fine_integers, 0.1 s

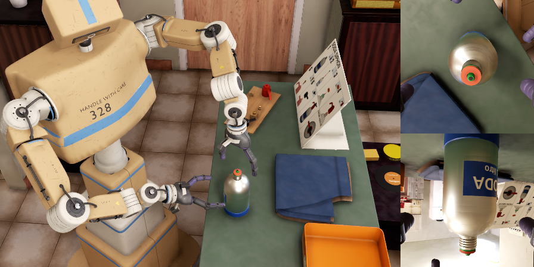R 440 62 134, 52 79 -34, -84 55 0, 110, tips 0 -64 146, 0 63 147. L 486 135 233, 7 -1 -100, -99 8 -7, 112, tips 0 65 147, 0 -64 148. Base. Camera 1022 -728 1326, -45 57 -69, 80 60 -4
43958,6156,13392,-9349,17404,6607,10983,0,-6373,14583,0,6270,14697,48555,13483,23310,-21033,22763,-877,11242,0,6452,14731,0,-6449,14755,0,0,0

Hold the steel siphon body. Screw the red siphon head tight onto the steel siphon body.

43960,6154,13392,-9356,17408,6597,11055,0,-6445,14624,0,6301,14690,48555,13487,23306,-21031,22762,-875,12610,0,7452,14631,0,-7398,14708,7,-18,-3
